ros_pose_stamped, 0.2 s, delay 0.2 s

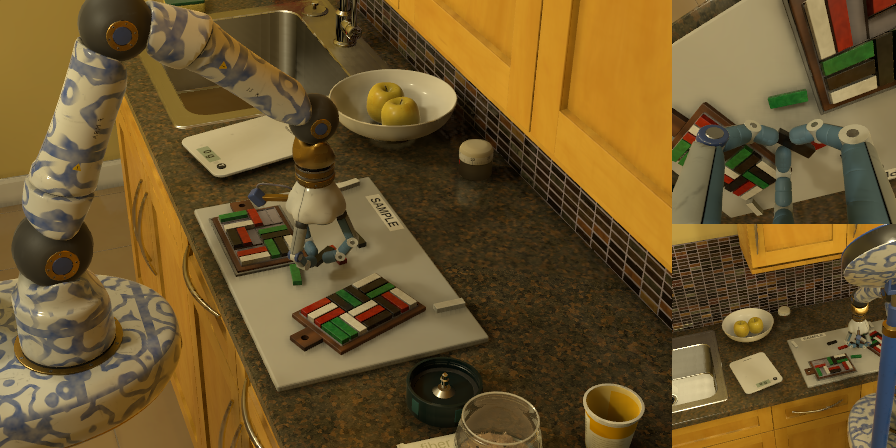R 455 10 48, 0 -1 -100, 80 60 0, 15, tips 0 -15 132, 14 7 133, -14 7 133. Base. Camera 12 -1372 1056, 27 79 -54, 94 -33 -1
pose: {position: {x: 0.4552, y: 0.0098, z: 0.0479}, orientation: {x: 0.448, y: 0.894, z: -0.003, w: 0.004}}
gripper: {position: 0.0152}
thumb: {thumb_x: 0.0000, thumb_y: -0.0153, thumb_z: 0.1316}
index: {index_x: 0.0139, index_y: 0.0073, index_z: 0.1325}
middle: {middle_x: -0.0140, middle_y: 0.0072, middle_z: 0.1326}
base: {forward: 0.0000, left: 0.0000, turn_left: 0.000}

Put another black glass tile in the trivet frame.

pose: {position: {x: 0.4085, y: 0.0610, z: 0.0483}, orientation: {x: 0.571, y: 0.821, z: -0.001, w: 0.001}}
gripper: {position: 0.0124}
thumb: {thumb_x: 0.0000, thumb_y: -0.0157, thumb_z: 0.1318}
index: {index_x: 0.0124, index_y: 0.0074, index_z: 0.1314}
middle: {middle_x: -0.0125, middle_y: 0.0072, middle_z: 0.1315}
base: {forward: 0.0001, left: -0.0002, turn_left: 0.000}
